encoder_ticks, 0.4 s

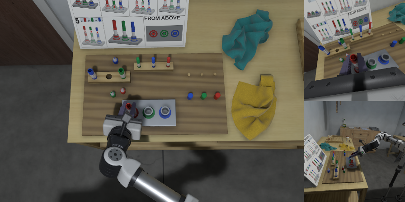R joints 78 95 -87 134 -137 70 77, 758 -95 141, 80 -15 -58, -18 -98 0, 19. Torso joints 542. Base. Camera 573 -183 1001, 23 1 -97, -3 -100 -2
2932,3129,1058,3573,491,2849,2923,19,542,0,0,2048

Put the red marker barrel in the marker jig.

2930,3098,1012,3575,433,2845,2935,0,542,0,0,2048
